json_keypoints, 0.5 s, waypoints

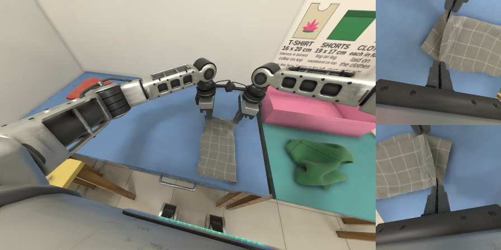R 496 -116 867, -1 11 -99, 100 0 -1, 3. L 496 -2 866, -1 -22 -97, -100 0 1, 2. Base. Head 12 52. Camera 114 15 1276, 60 13 -79, 21 -98 0
{"right": {"points": [497.6, -129.3, 985.9, 485.0, -115.8, 866.8, 507.6, -115.7, 866.6]}, "left": {"points": [497.0, 24.3, 983.4, 484.4, -2.4, 866.6, 506.9, -2.4, 866.3]}, "base": [0.0, 0.0, 0.000], "head": [0.208, 0.907]}

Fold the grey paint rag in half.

{"right": {"points": [484.4, -132.3, 1000.8, 472.6, -119.5, 881.4, 496.6, -119.6, 881.5]}, "left": {"points": [484.2, 25.7, 998.9, 473.7, 0.7, 881.5, 494.4, 0.6, 881.5]}, "base": [0.1, 0.0, 0.000]}
